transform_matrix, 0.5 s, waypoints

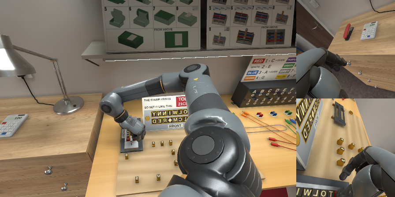R 406 -353 939, 0 0 -100, -94 -33 0, 7, tips 16 29 124, 25 62 125, 6 43 75, -13 40 66. L 569 208 1182, 0 0 -100, -100 0 0, 96, tips 17 13 122, 29 -106 123, 6 -107 125, -18 -107 121. Base. Head -51 38. Camera 105 -68 1493, 50 -61 -61, -78 -63 0
right matrix: 0.332 -0.943 0.003 0.406 -0.943 -0.332 0.003 -0.353 -0.002 -0.003 -1.000 0.939; gripper: 0.007; thumb: 0.016 0.029 0.124; index: 0.025 0.062 0.125; middle: 0.006 0.043 0.075; ring: -0.013 0.040 0.066
left matrix: -0.001 -1.000 -0.001 0.569 -1.000 0.001 0.001 0.208 -0.001 0.001 -1.000 1.182; gripper: 0.096; thumb: 0.017 0.013 0.122; index: 0.029 -0.106 0.123; middle: 0.006 -0.107 0.125; ring: -0.018 -0.107 0.121
base: 0.000 0.000 0.000
head: -0.888 0.656

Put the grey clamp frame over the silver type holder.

right matrix: 0.332 -0.943 -0.002 0.405 -0.943 -0.332 0.002 -0.353 -0.003 0.001 -1.000 0.944; gripper: 0.010; thumb: 0.016 0.027 0.124; index: 0.025 0.065 0.126; ring: -0.013 0.041 0.065
left matrix: -0.001 -1.000 -0.001 0.569 -1.000 0.001 0.000 0.208 0.000 0.001 -1.000 1.182
head: -0.886 0.656
